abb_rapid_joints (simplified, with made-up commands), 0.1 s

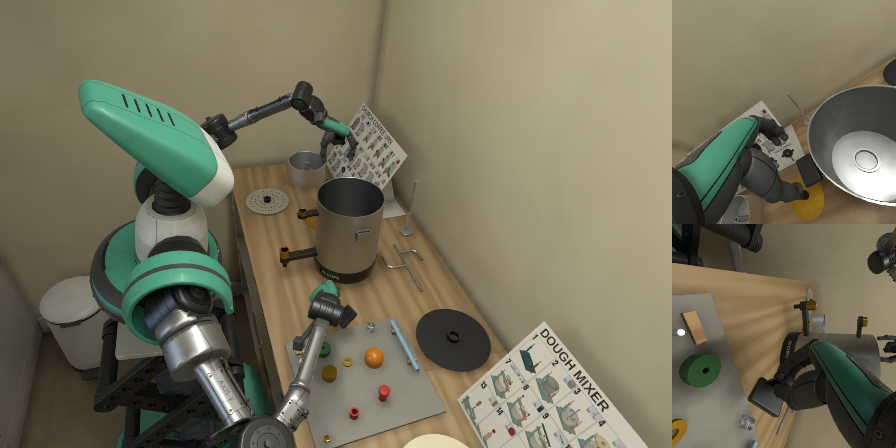R joints 54 69 -64 132 -102 39 111, 412 -85 98, 61 18 -77, -35 94 -6, 1, tips 15 39 124, 23 55 125, 7 55 125, -10 42 56, -22 41 51. L joints 76 68 -38 111 71 -91 38, 514 304 324, 1 -6 -100, -100 -5 -1, 66, tips 15 -6 125, 24 -87 125, 6 -87 126, -10 -40 66, -21 -39 60. Torso joints 230. Base. Camera 140 -808 1034, 25 73 -64, 96 -28 6
T_ROB_R: MoveAbsJ [53.9,68.8,-64.1,132.3,-102.2,39.2,110.6], v10, fine, tool0;
T_ROB_R: g_MoveTo 1.2;
T_ROB_R: Set_thumb [15.3,38.6,124.2];
T_ROB_R: Set_index [22.9,55.2,125.1];
T_ROB_R: Set_middle [6.6,54.6,125.3];
T_ROB_R: Set_ring [-10.4,41.9,56.2];
T_ROB_R: Set_little [-21.9,41.4,50.9];
T_ROB_L: MoveAbsJ [76.3,67.8,-38.3,111.3,71.1,-91.2,38.4], v10, fine, tool0;
T_ROB_L: g_MoveTo 65.8;
T_ROB_L: Set_thumb [14.9,-6.3,124.6];
T_ROB_L: Set_index [24.1,-87.0,125.4];
T_ROB_L: Set_middle [5.9,-87.2,125.6];
T_ROB_L: Set_ring [-9.8,-40.3,66.1];
T_ROB_L: Set_little [-21.0,-39.3,59.6];
Set_torso [229.9];
Set_base [0.0,0.0,0.0];

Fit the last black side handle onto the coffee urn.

T_ROB_R: MoveAbsJ [53.9,68.7,-64.0,132.2,-102.0,39.4,110.5], v10, fine, tool0;
T_ROB_R: g_MoveTo 0.0;
T_ROB_R: Set_thumb [16.1,51.8,119.9];
T_ROB_R: Set_index [21.7,48.3,122.4];
T_ROB_R: Set_middle [6.0,47.8,122.2];
T_ROB_R: Set_ring [-10.6,42.1,56.0];
T_ROB_R: Set_little [-21.5,41.4,50.9];
T_ROB_L: MoveAbsJ [76.0,67.7,-38.0,111.3,70.9,-91.3,38.3], v20, fine, tool0;
T_ROB_L: g_MoveTo 66.0;
T_ROB_L: Set_thumb [14.9,-6.6,124.6];
T_ROB_L: Set_index [24.1,-87.3,125.4];
T_ROB_L: Set_middle [5.9,-87.4,125.6];
T_ROB_L: Set_ring [-9.9,-40.4,66.2];
T_ROB_L: Set_little [-21.4,-39.3,58.9];
Set_torso [231.4];
